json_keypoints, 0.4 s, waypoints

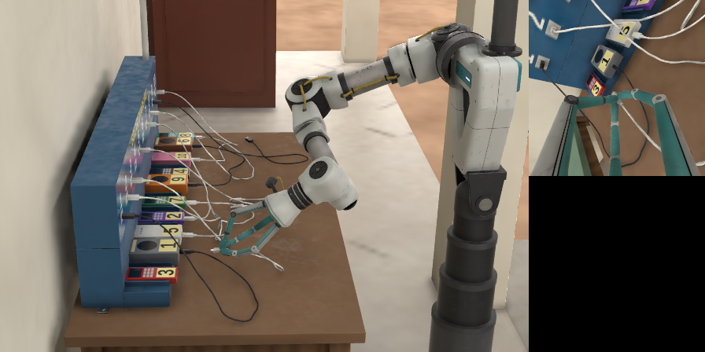R 619 90 90, 80 -5 -60, -60 3 -80, 3, tips 0 -3 195, 10 1 197, -10 1 197. Base. Camera 664 1859 1052, -7 -91 -40, -100 8 0
{"arm": {"points": [523.1, 95.2, 162.7, 625.7, 89.4, 99.6, 611.9, 90.0, 81.4], "thumb": [0.0, -3.5, 194.7], "index": [9.8, 1.4, 197.4], "middle": [-10.0, 0.9, 197.1]}, "base": [0.0, 0.0, 0.000]}

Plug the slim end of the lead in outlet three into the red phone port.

{"arm": {"points": [582.5, 139.6, 130.6, 685.0, 135.0, 67.3, 671.7, 135.5, 49.6], "thumb": [0.0, 0.0, 193.0], "index": [-10.1, -2.9, 189.4], "middle": [11.0, -3.1, 189.1]}}
